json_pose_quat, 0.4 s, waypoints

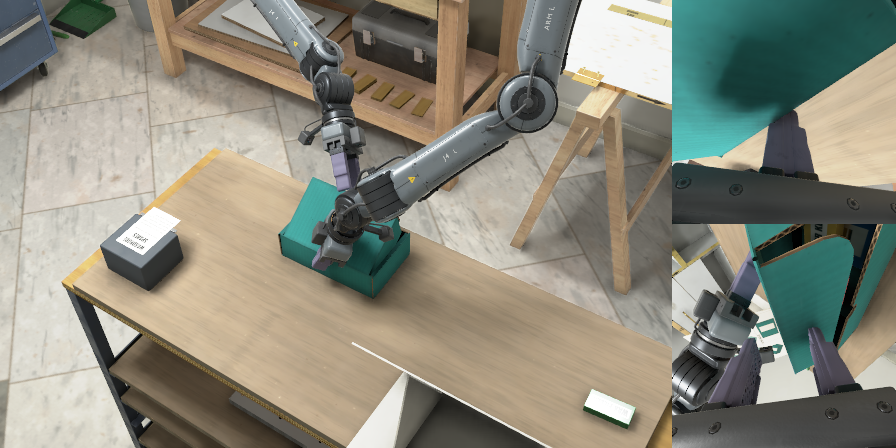R 331 -15 163, 60 60 -53, -65 -2 -76, 48. L 468 8 76, 10 -42 -90, 85 51 -14, 0. Base. Camera 1332 778 1380, -53 -45 -72, -59 80 -6
{"right": {"position": [0.331, -0.015, 0.163], "rotation": [0.478, -0.711, 0.509, -0.080], "gripper": 0.048}, "left": {"position": [0.468, 0.008, 0.076], "rotation": [0.150, 0.468, 0.855, -0.162], "gripper": 0.000}, "base": [0.000, 0.000, 0.000]}

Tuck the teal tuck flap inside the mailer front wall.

{"right": {"position": [0.332, -0.014, 0.136], "rotation": [0.479, -0.710, 0.509, -0.084], "gripper": 0.038}, "left": {"position": [0.466, 0.008, 0.075], "rotation": [0.149, 0.469, 0.855, -0.163]}}
